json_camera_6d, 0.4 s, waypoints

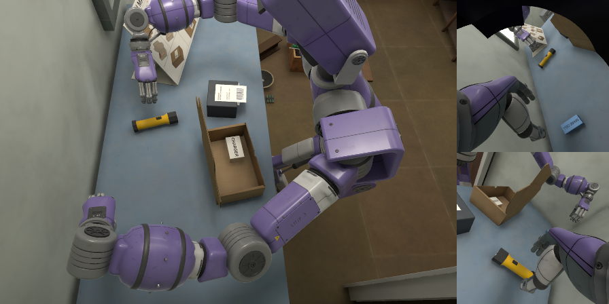R -261 -204 1006, -14 56 82, 28 81 -51, 63, tips 15 8 125, 21 86 126, 4 86 126, -13 86 122. L -292 171 717, -29 48 83, 19 87 -45, 63, tips 15 -8 125, 21 -86 125, 4 -86 126, -13 -87 122. Base. Camera 948, 4 -46 -89
{"right": {"position": [-0.261, -0.204, 1.006], "rotation": [0.949, -0.155, 0.274, 0.280, 0.815, -0.508], "gripper": 0.063, "thumb": [0.015, 0.008, 0.125], "index": [0.021, 0.086, 0.126], "middle": [0.004, 0.086, 0.126], "ring": [-0.013, 0.086, 0.122]}, "left": {"position": [-0.292, 0.171, 0.717], "rotation": [0.939, -0.025, 0.343, 0.187, 0.875, -0.447], "gripper": 0.063, "thumb": [0.015, -0.008, 0.125], "index": [0.021, -0.086, 0.125], "middle": [0.004, -0.086, 0.126], "ring": [-0.013, -0.087, 0.122]}, "base": [0.000, 0.000, 0.000]}

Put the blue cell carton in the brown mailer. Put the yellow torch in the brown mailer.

{"right": {"position": [-0.257, -0.154, 1.013], "rotation": [0.949, -0.155, 0.274, 0.280, 0.815, -0.508], "gripper": 0.063, "thumb": [0.015, 0.008, 0.125], "index": [0.021, 0.086, 0.126], "middle": [0.004, 0.085, 0.125], "ring": [-0.013, 0.086, 0.122]}, "left": {"position": [-0.298, 0.226, 0.819], "rotation": [0.945, 0.000, 0.328, 0.157, 0.879, -0.451], "gripper": 0.063, "thumb": [0.015, -0.008, 0.125], "index": [0.021, -0.086, 0.125], "middle": [0.004, -0.086, 0.126], "ring": [-0.013, -0.087, 0.122]}, "base": [0.000, 0.000, 0.000]}
